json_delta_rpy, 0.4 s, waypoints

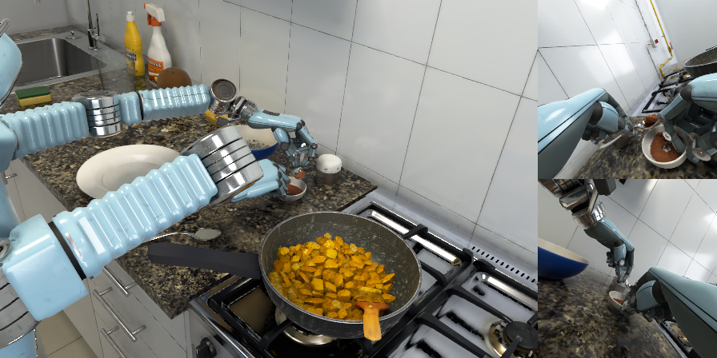R 664 94 33, 45 17 -88, 89 -13 43, 0, tips 18 81 126, 18 97 128, 7 72 79, -9 64 62, -21 62 55. L 755 116 71, 5 -36 -93, -73 62 -28, 0, tips 18 -80 126, 18 -97 127, 6 -72 78, -10 -63 62, -21 -62 55. Camera 95 -649 666, 50 67 -54, 82 -57 5

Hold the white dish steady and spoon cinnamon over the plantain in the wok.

{"right": {"position": {"x": 0.0, "y": -0.1, "z": 0.1}, "thumb": {"thumb_x": -2.9, "thumb_y": 2.8, "thumb_z": -0.9}, "index": {"index_x": 0.2, "index_y": -3.2, "index_z": -0.7}, "middle": {"middle_x": 0.0, "middle_y": -1.4, "middle_z": -3.3}, "ring": {"ring_x": -0.2, "ring_y": 0.5, "ring_z": -0.2}, "little": {"little_x": 0.7, "little_y": -0.1, "little_z": 0.0}}, "left": {"position": {"x": 0.0, "y": -0.1, "z": 0.1}, "thumb": {"thumb_x": -1.4, "thumb_y": -3.6, "thumb_z": -1.0}, "index": {"index_x": 0.2, "index_y": 3.9, "index_z": -0.9}, "middle": {"middle_x": 0.3, "middle_y": 1.5, "middle_z": -2.9}, "ring": {"ring_x": 0.3, "ring_y": -0.6, "ring_z": -0.5}, "little": {"little_x": 1.0, "little_y": 0.6, "little_z": -0.1}}}
